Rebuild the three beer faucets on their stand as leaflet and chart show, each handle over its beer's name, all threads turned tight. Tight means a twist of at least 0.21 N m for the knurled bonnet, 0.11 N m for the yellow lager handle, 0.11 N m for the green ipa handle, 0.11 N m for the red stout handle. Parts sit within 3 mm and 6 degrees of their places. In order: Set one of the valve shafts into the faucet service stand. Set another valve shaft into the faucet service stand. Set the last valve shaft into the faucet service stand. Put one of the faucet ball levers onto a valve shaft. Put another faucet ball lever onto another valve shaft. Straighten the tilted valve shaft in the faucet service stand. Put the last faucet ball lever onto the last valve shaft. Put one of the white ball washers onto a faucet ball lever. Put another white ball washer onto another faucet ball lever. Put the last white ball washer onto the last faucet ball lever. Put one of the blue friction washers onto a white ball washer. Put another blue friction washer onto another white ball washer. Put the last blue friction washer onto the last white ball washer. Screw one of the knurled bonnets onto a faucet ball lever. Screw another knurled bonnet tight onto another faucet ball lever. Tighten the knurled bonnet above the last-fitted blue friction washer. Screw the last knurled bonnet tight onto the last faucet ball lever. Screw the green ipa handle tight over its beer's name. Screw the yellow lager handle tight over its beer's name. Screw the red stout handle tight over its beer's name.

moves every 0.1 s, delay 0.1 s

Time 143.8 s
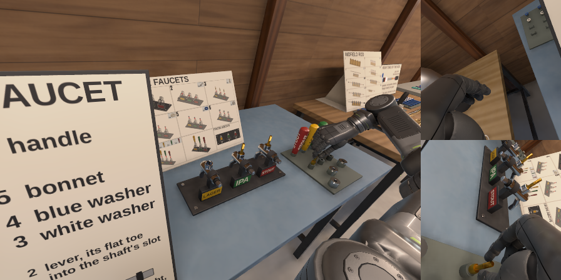C535 R604594374488598515403492479004t515533625i516560626m507543571r490540563l479540557e613557304 L403553228500600500570500429096t515512623i521394624m504394625r487393622l472396602e387548154 E455529

R499498501m499500502r500500502
R499498502t500506500i500494500r500500502l500500502
hold
Rt500506500i501493500
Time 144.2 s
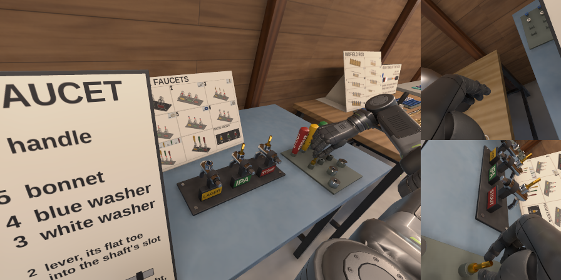C535 R604594375488598515403492479000t515535625i516558626m506543574r490540565l478539559e612557304 L403553228500600500570500429096t515512623i521394624m504394625r487393622l472396602e387548154 E455529

Rt500502499
Rt501506498i501493497m500500499r500500499l501500499
Rt501508497i501491496m501500497r500500497l501500497
Rt501509497
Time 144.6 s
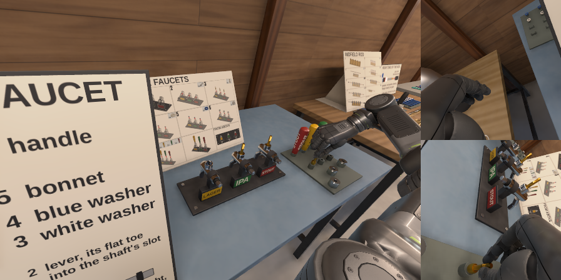C535 R604594375488598515403492479000t515537625i516555626m506543573r490540565l479539559e612557305 L403553228500600500570500429096t515512623i521394624m504394625r487393622l472396602e387548154 E455529

Rt501510497i501491497m500500497r500500497l500500497
Rm500500497r500500497
Rt501509498m500500497l500500498
Rm500500497r500500497l501501498
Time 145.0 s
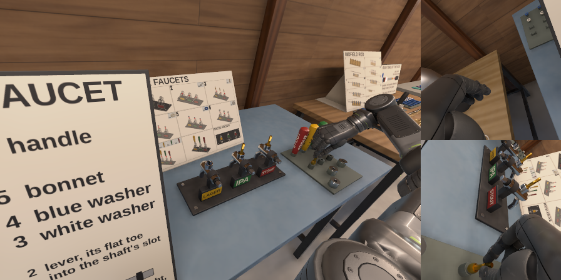C535 R604594375488598515403492479000t515538624i516556626m506543569r490540561l479540556e612557304 L403553228500600500570500429096t515512623i521394624m504394625r487393622l472396602e387548154 E455529

R498498500
R498493500m500500497r500501498l500501498
R499488499
R499485499
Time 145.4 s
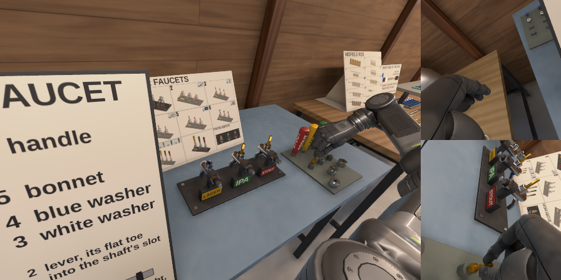C535 R604593375488598515403492479000t515538625i516556626m506543566r490541558l479541553e612557304 L403553228500600500570500429096t515512623i521394624m504394625r487393622l472396602e387548154 E455529

R498483499500500500500m500501499r499501499
R493477497
R486470492500501500500
R474466484501502499500
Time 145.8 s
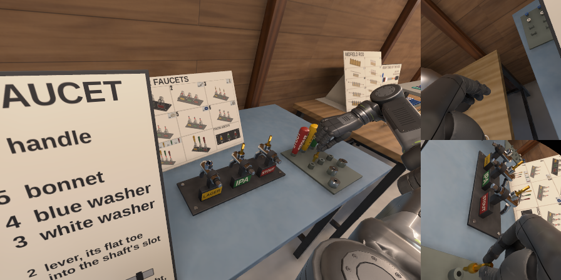C535 R603585374488598515403491479000t515538625i516556626m506544565r490541558l478541553e612556305 L403553228500600500570500429096t515512623i521394624m504394625r487393622l472396602e387548154 E455529

R463468476501503499500
R455471471501503499500
R453476470501503499500
R451479470501503499500
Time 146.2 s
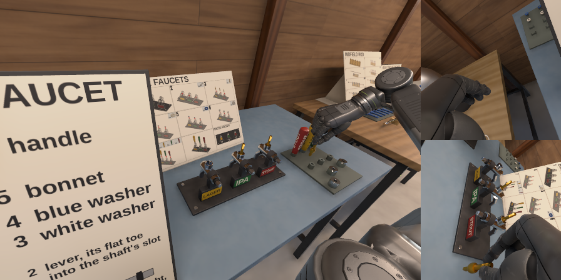C535 R589573365491598517402494483000t515538625i516556626m506544565r490541558l478541553e617555296 L403553228500600500570500429096t515512623i521394624m504394625r487393622l472396602e387548154 E455529

R450481470501503499500
R449481470500503500500
R449482471500503500500
R449483473
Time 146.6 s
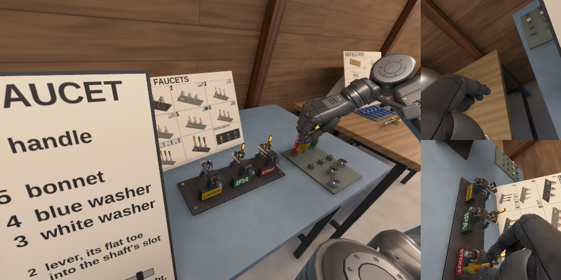C535 R570566353494598519401496487000t515538625i516556626m506544565r490541558l478541553e619555288 L403553228500600500570500429096t515512623i521394624m504394625r487393622l472396602e387548154 E455529

R448484475500502500500
R445484478
R444485481500500501500
R443487485499498502500
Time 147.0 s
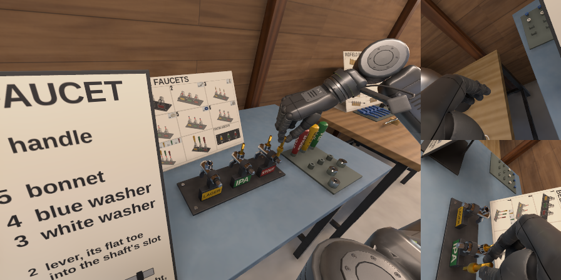C535 R549560343495598519401497489000t515538625i516556626m506544565r490541558l478541553e619553290 L403553229500600500570500429096t515512623i521394624m504394625r487393622l472396602e387548154 E455529

R443490490499497502500
R441494495498496502500t502509497r500501500
R440500499498495502500
R443509503498495503500
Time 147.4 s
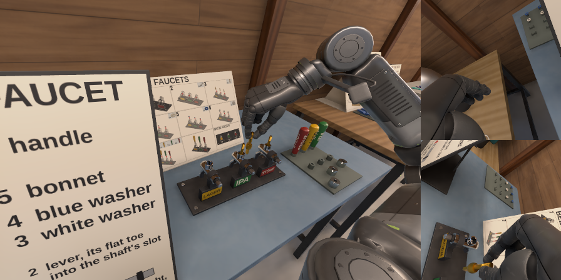C535 R527557339492598517401495485000t515538625i516556626m506544565r490542558l478541553e612552305 L403553229500600500570500429096t515512623i521394624m504394625r487393622l472396602e387548154 E455529

R447516505499495503500
R462523504
R477524503500498501500
R491517501
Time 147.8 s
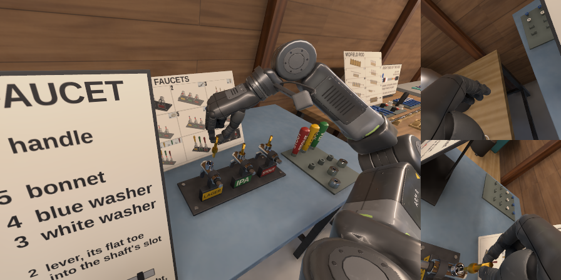C535 R509564340489598515402492480000t515538625i516556626m506544565r490542558l478541553e601555320 L403553228500600500570500429096t515512623i521394624m504394625r487393622l472396602e387548154 E455529

hold
hold
R500499500
hold
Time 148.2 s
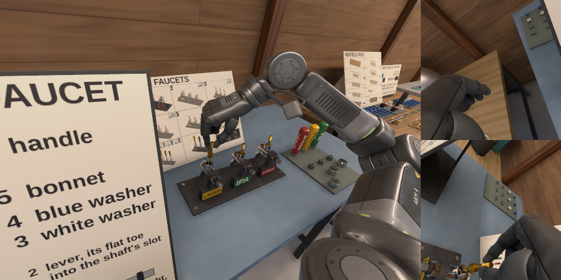C535 R507567341489598515403492479000t515538625i516556626m506544565r490542558l478541553e601555320 L403553228500600500570500429096t515512623i521394624m504394625r487393622l472396602e387548154 E455529

hold
hold
R501499500
hold
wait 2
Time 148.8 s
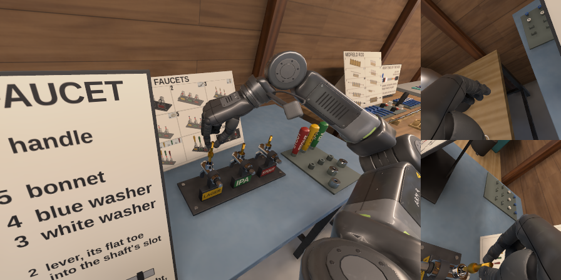C535 R507567341489598515403492479000t515538625i516556626m506544565r490542558l478541553e601555320 L403553228500600500570500429096t515512623i521394624m504394625r487393622l472396602e387548154 E455529

R500500499501496500500
R499500498502493499500
R499502498503490498500
R499504498504490497500
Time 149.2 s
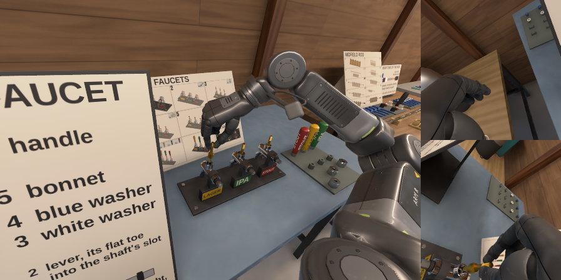C535 R507567340488598516404493473000t515538625i516556626m506544565r490542558l478541553e601555320 L403553228500600500570500429096t515512623i521394624m504394625r487393622l472396602e387548154 E455529

R499507499503492498500
R500508499502495498500
R500509499501497499500
R500509499
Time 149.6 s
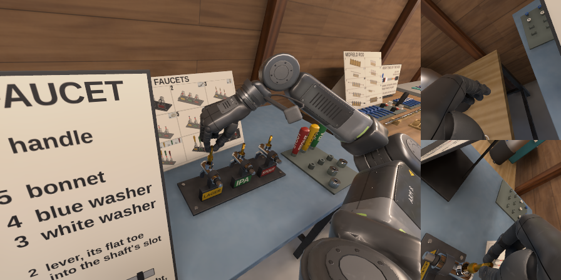C535 R507570340489598518407497463000t515538625i516556626m506544565r490542558l478541553e600555321 L403553228500600500570500429096t515512623i521394624m504394625r487393622l472396602e387548154 E455529

R500506500
hold
hold
hold
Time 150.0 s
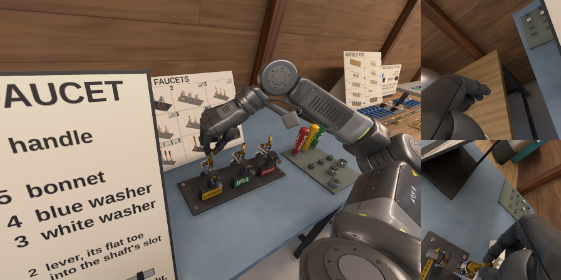C535 R507572340489598519407497463000t515538625i516556626m506544565r490542558l478541553e600555320 L403553228500600500570500429096t515512623i521394624m504394625r487393622l472396602e387548154 E455529

R500500499500504500500
R500501499500506500500
R500502499500498500500
R500501500500490500500
R499501500499497500500
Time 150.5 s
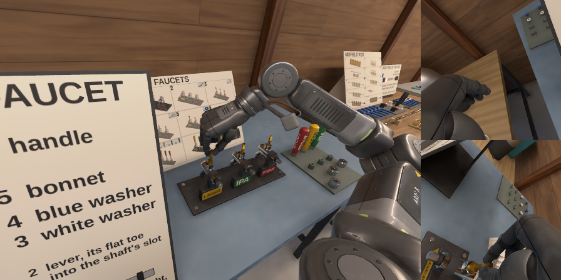C535 R507573340490598519406497465000t515538625i516556626m506544565r490542558l478541553e601555320 L403553228500600500570500429096t515512623i521394624m504394625r487393622l472396602e387548154 E455529

R499501500499507500500
R500501499500503500500
R500500499501492500500
R500501500500493500500
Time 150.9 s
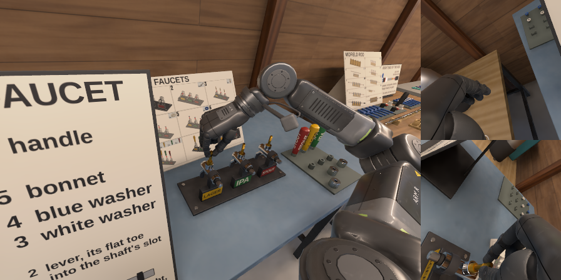C535 R507574340490598518406497465000t515538625i516556626m506544565r490542558l478541553e601555319 L403553228500600500570500429096t515512623i521394624m504394625r487393622l472396602e387548154 E455529

R499501500500502500500
R500502500500505500500
R500502499
R500502500
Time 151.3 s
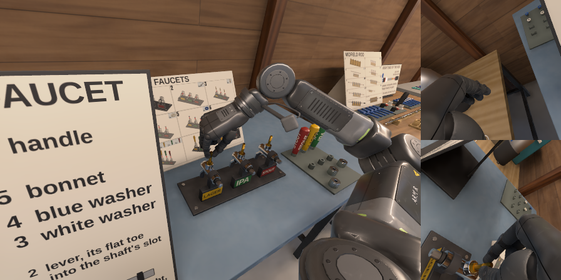C535 R507575340489598518407497462000t515538625i516556626m506544565r490542558l478541553e601555320 L403553228500600500570500429096t515512623i521394624m504394625r487393622l472396602e387548154 E455529

R499502500500501500500
R499501500500507500500
R499500499500513500500
R499499499500516500500
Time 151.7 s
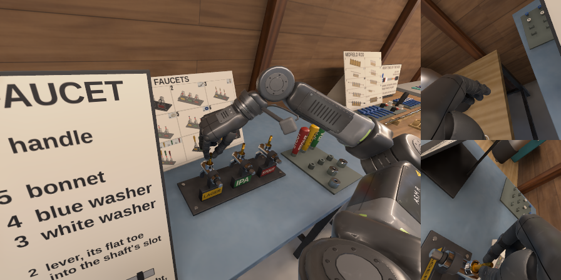C535 R507576340490598518406497466000t515538625i516556626m506544565r490542558l478541553e602554319 L403553228500600500570500429096t515512623i521394624m504394625r487393622l472396602e387548154 E455529

R499499500500515500500
R500499500500503500500
R500500500500489500500
R500500500500481500500
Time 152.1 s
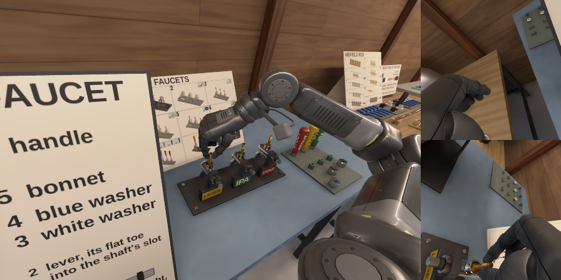C535 R507575340493598520402497481000t515538625i516556626m506544565r490542558l478541553e603553317 L403553228500600500570500429096t515512623i521394624m504394625r487393622l472396602e387548154 E455529

R501500500500481500500t502507498i501493498
R501499500500487500500t500502499i500498499
Rt500499500i500501500
Rt500499500i500501500
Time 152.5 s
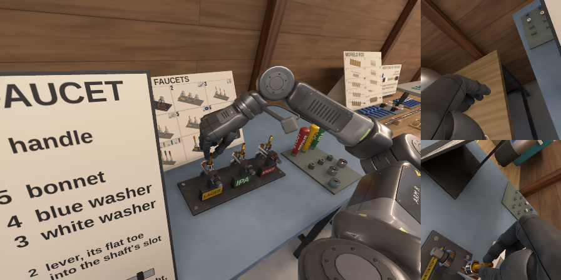C535 R507575340488598518409496459000t515538625i516556626m506544565r490542558l478541553e601554319 L403553228500600500570500429096t515512623i521394624m504394625r487393622l472396602e387548154 E455529

Rt500498500i500502500
Rt500497500i500502500
Rt500495500i499505500m500500501r500500501l500500501
Rt500495500i499505500m500501503r500500503l500499504
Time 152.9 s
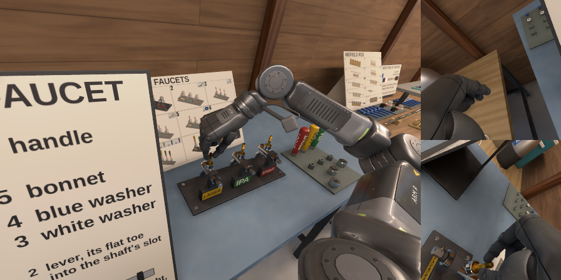C535 R507575340488598517409497458002t515535625i516559626m506544565r490542558l478541553e601555320 L403553228500600500570500429096t515512623i521394624m504394625r487393622l472396602e387548154 E455529

Rm500501504r500500504
Rt500499500m500499507r500500504l500500503
Rm500498505r500500502l500500502
Rm500499504r500500502
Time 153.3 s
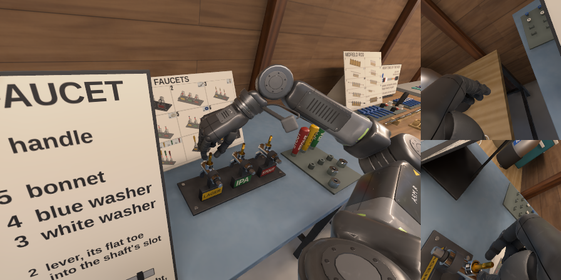C535 R507575340488598517409497458008t515531625i515563626m507544571r490542562l478540557e601555320 L403553228500600500570500429096t515512623i521394624m504394625r487393622l472396602e387548154 E455529

Rr500500502l501500501
Rm500500502l501500501
Rr500499501
Rr500499501l500499501
hold
Rr500499501
R499495500
R499485500
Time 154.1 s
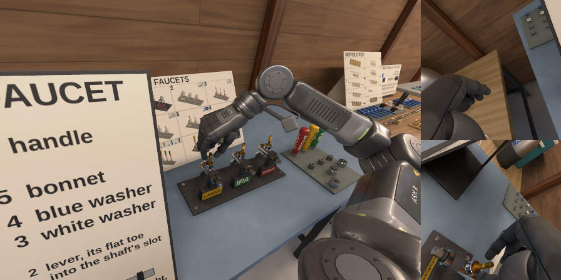C535 R507575340488598517409497458007t515531625i515563626m507543574r490541565l478539559e601555320 L403553228500600500570500429096t515512623i521394624m504394625r487393622l472396602e387548154 E455529

R497474503500499499500
R492466510500498498500
R484462519501496496500t500496499i500503499
R476461528501494493500e429508547
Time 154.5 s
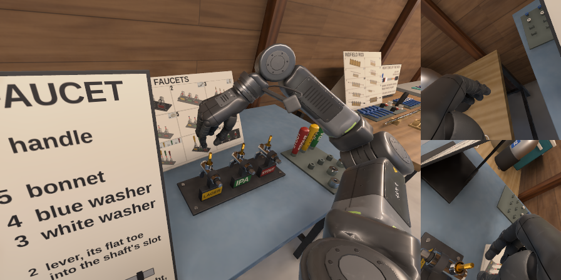C535 R505565343489598517410498457008t515531625i515563626m507543574r490540566l478539559e595557326 L403553229500600500570500429096t515512623i521394624m504394625r487393622l472396602e387548154 E455529

R470461532501491490500t500497500e418494543
R467463532502489488500e419476532
R466466527502487486500e430462518
R469471521503486486500e440453508
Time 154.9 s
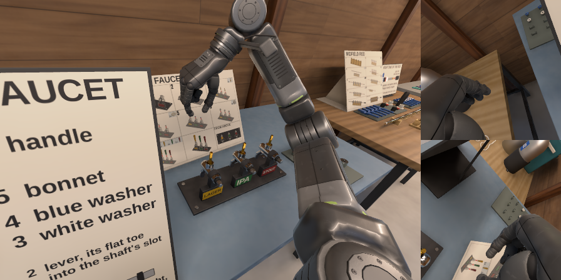C535 R495550354500598518417510446013t515527624i515566625m507543575r490540566l478539559e566556341 L404552228500600500570500429096t515512623i521394624m504394625r487393622l472396602e387548154 E455529

R470476514503486486500
R470482508504486486500e461444490
R468489500504487486500e466447485
R465497489504489487500e464463486
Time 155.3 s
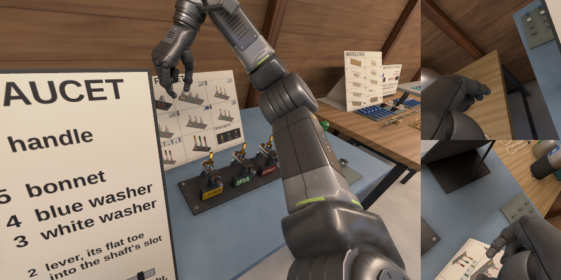C535 R483542360516596522432527431013t515527624i515566625m507543575r490540566l478539559e545536342 L404552228500600500570500429096t515512623i521394624m504394625r487393622l472396602e388548154 E455529

R460508478503492490500e465480490
R459520472502497496500e477492495
R460527473501503501500e487502499
R461531476500508506500e492509503
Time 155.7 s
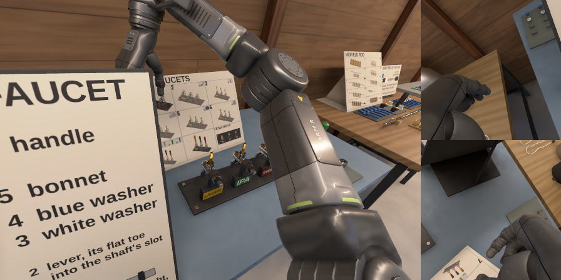C535 R468546352524593527442536427013t515527624i515566625m507543575r490540566l478539559e533526338 L404553228500600500570500429096t515512623i521394624m504394625r487393622l472396602e388548154 E455529

R459533480499511509500
R458535484498513511500
R456535489498514512500
R456534494498515513500
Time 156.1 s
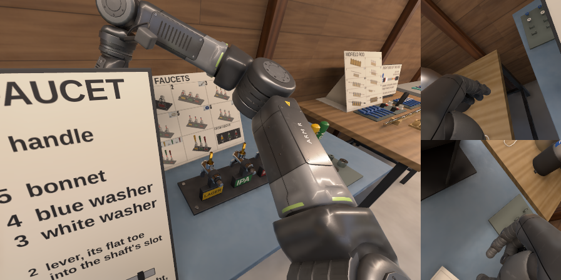C535 R450560344518596523428529437013t515527624i515566625m507543575r490540566l478539559e529530339 L404553228500600500570500429096t515512623i521394624m504394625r487393622l472396602e388548154 E455529

R455533499498515513500
R455532503498514513500
R453532507499514512500
R454531510499514512500
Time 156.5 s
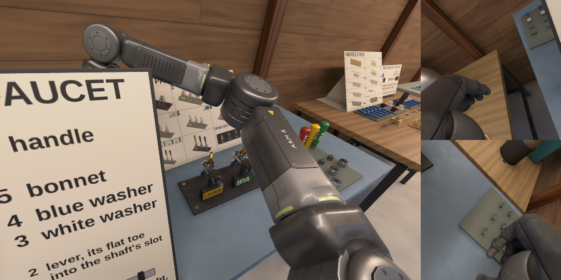C535 R432573344507598518414515452013t515527624i515566625m507543575r490540566l478539559e523538340 L404553228500600500570500429096t515512623i521394624m504394625r487393622l472396602e388548154 E455529

R454530512499513511500
R454530515499512511500
R455529518499511510500e469521492
R456530520499510510500e467520489
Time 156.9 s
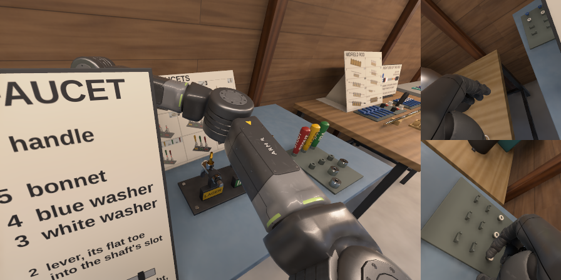C535 R413586348496599516406502467013t515527624i515566625m507543575r490540566l478539559e513546339 L404553228500600500570500429096t515512623i521394624m504394625r487393622l472396602e388548154 E455529

R461529519499509508500
R470527516500507506500
R482521512500505504500
R493510507
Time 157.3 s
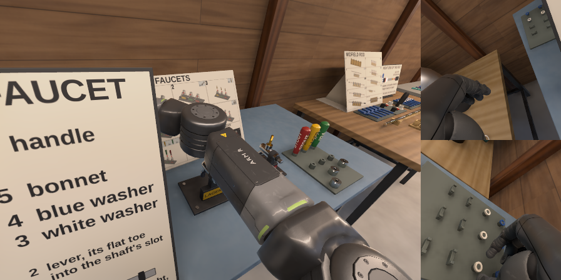C535 R398597355490598515403493477013t515527624i515566625m507543575r490540566l478539559e501553333 L404552228500600500570500429096t515512623i521394624m504394625r487393622l472396602e388548154 E455529

R499502503
hold
hold
hold
hold
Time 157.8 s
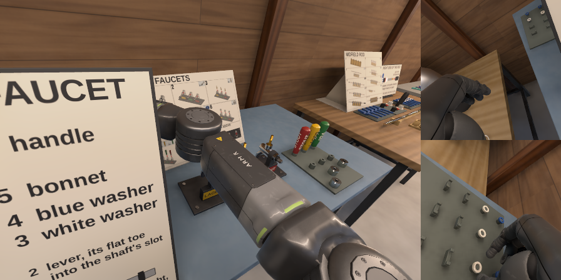C535 R396599356488598515403492479013t515527624i515566625m507543575r490540566l478539559e499556332 L404552228500600500570500429096t515512623i521394624m504394625r487393622l472396602e388548154 E455529

R502498500
R503498500
hold
hold
hold
